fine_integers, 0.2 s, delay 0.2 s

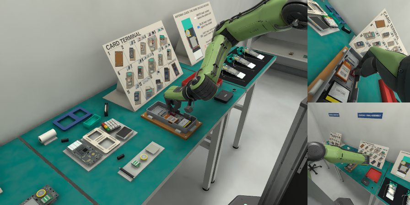R 218 -487 863, -21 -24 -95, 21 -96 19, 0, tips 15 41 125, 17 52 126, 6 43 74, -10 40 66. Base. Camera 787 66 1443, -53 -63 -57, -76 65 0
21758,-48727,86296,28896,2738,-3405,0,1490,4062,12480,1681,5221,12587,635,4331,7421,-1021,4029,6603,0,0,0

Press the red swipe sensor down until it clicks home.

21773,-48774,85631,29004,2748,-3332,58,1590,5262,11980,1881,3821,12087,636,4338,6886,-1020,4033,6072,1,0,-4
